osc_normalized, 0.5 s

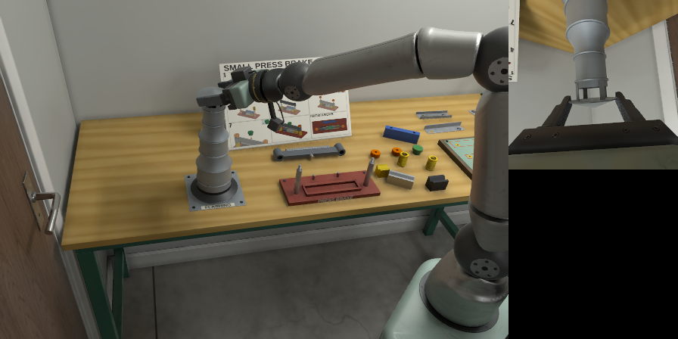R 674 79 291, 91 12 -40, -13 99 0, 76. Base. Camera 85 750 777, 45 -65 -62, -80 -60 5

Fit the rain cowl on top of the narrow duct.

[0.000, -0.006, -0.045, 0.000, 0.000, 0.000, -0.21, 0.000, 0.000, 0.000]
